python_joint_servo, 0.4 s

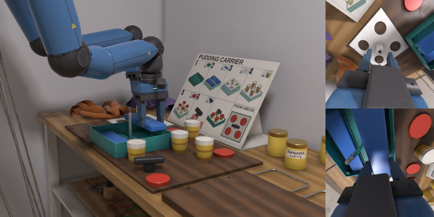R joints -24 12 85 0 -97 -66, 472 -42 87, 0 0 -100, 100 0 0, 54. L joints 2 18 81 6 -95 -54, 565 206 117, 7 -10 -99, -80 -60 0, 46. Torso joints 845. Base. Camera -97 -1034 393, 51 83 -23, 85 -52 0
right.servo_j([-0.420, 0.203, 1.481, -0.003, -1.687, -1.152])
right.gripper.move(0.054)
left.servo_j([0.028, 0.318, 1.407, 0.105, -1.653, -0.939])
left.gripper.move(0.046)
torso.move(0.845)
base.move(0.000, 0.000, 0.000)

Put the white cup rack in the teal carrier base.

right.servo_j([-0.417, 0.199, 1.464, 0.002, -1.659, -1.154])
right.gripper.move(0.047)
left.servo_j([0.026, 0.308, 1.390, 0.097, -1.620, -0.933])
